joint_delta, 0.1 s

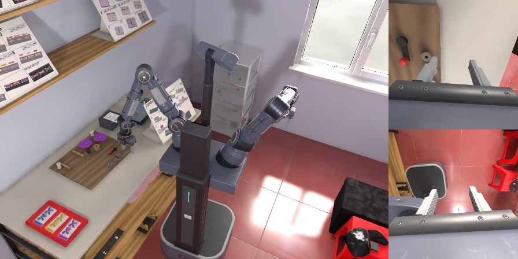R joints -16 -12 -29 112 -26 75 -6, 295 -365 306, 0 0 -100, -1 -100 0, 62. L joints 116 13 -4 124 26 28 -150, -77 470 91, 2 0 -100, -15 -99 0, 62. Torso joints 535. Base. Camera -1247 -383 1441, 72 26 -64, 37 -93 4

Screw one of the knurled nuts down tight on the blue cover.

R500501500500500500500500 L501500500500501500499500 B493508470
